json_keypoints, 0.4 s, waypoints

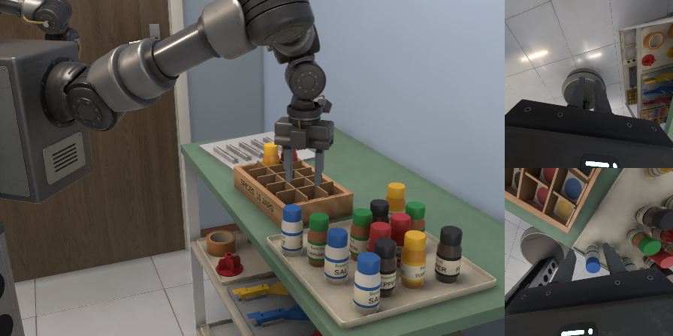R 266 -588 926, 0 0 -100, -1 -100 0, 50. L 526 168 932, 0 0 -100, 19 -98 0, 16. Base. Camera -790 -868 1375, 87 32 -36, 34 -94 -2
{"right": {"points": [265.6, -588.2, 1045.8, 266.5, -552.7, 925.9, 265.6, -622.9, 925.7]}, "left": {"points": [526.1, 167.8, 1051.5, 529.8, 149.7, 931.6, 522.9, 185.3, 931.5]}, "base": [0.0, 0.0, 0.000]}

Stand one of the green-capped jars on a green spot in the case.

{"right": {"points": [177.6, -641.8, 1033.3, 177.8, -607.0, 913.2, 176.7, -677.2, 913.4]}, "left": {"points": [526.1, 167.9, 1051.4, 529.9, 149.9, 931.4, 523.0, 185.5, 931.4]}}
